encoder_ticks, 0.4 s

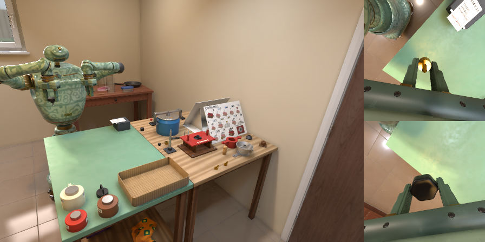R joints 123 36 -91 92 -115 127 -122, 500 -177 348, 0 1 -100, 72 70 0, 48. L joints 122 33 -88 116 152 -116 54, 392 106 312, 0 0 -100, 93 36 0, 24. Torso joints 282. Base. Camera 1938 -512 782, -63 67 -39, 71 70 6
3447,2456,1017,3094,736,3497,666,48,3437,2429,1048,3373,3774,729,2661,24,282,0,0,2048

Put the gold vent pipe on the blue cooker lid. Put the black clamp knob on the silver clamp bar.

3448,2454,1017,3092,736,3498,665,38,3437,2430,1049,3372,3774,729,2660,1,282,30,115,2091
